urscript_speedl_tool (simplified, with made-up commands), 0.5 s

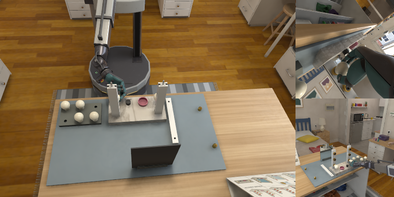R -122 884 598, 3 -7 -100, 95 32 1, 37, tips 15 19 122, 24 71 123, 6 71 123, -8 30 75, -17 31 67. Base. Camera 973, 4 83 56, 100 -5 0

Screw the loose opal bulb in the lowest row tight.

speedl(in_tool([-0.005, -0.001, 0.001, 0.06, 0.08, 1.40]), a=5)
rq_move(195)
set_thumb([0.000, 0.003, 0.001])
set_index([0.000, -0.006, 0.000])
set_middle([0.000, -0.004, -0.001])
set_ring([0.001, -0.004, -0.012])
set_little([0.002, -0.003, -0.013])
set_base([0.000, 0.000, 0.000])
